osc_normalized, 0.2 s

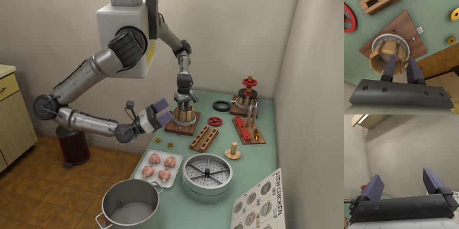R 199 -323 1256, 82 28 49, 28 -96 9, 94. L 234 167 971, 0 1 -100, -83 -56 -1, 30. Base. Camera 308 -1129 1757, -9 84 -54, 99 11 0

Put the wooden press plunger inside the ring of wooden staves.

[0.000, 0.000, 0.000, 0.000, 0.000, 0.000, -1.00, 0.232, -0.181, 0.033, -0.013, 0.006, 0.001, 0.04, 0.000, 0.000, 0.000]
